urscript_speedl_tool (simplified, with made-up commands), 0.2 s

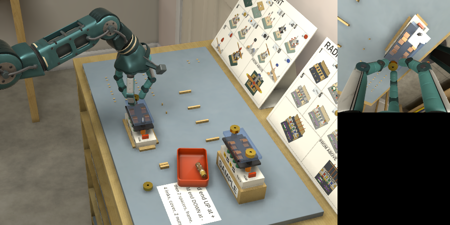R -79 798 1120, 0 100 0, -91 0 -42, 27, tips 0 -21 153, 19 11 153, -19 11 152. Base. Camera 1737, 1 61 80, 100 -2 0

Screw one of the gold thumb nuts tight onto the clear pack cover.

speedl(in_tool([-0.002, -0.005, 0.000, 0.01, 0.00, 0.25]), a=5)
rq_move(223)
set_thumb([0.000, -0.004, -0.009])
set_index([-0.002, -0.003, -0.012])
set_middle([0.002, -0.003, -0.012])
set_base([0.000, 0.000, 0.00])
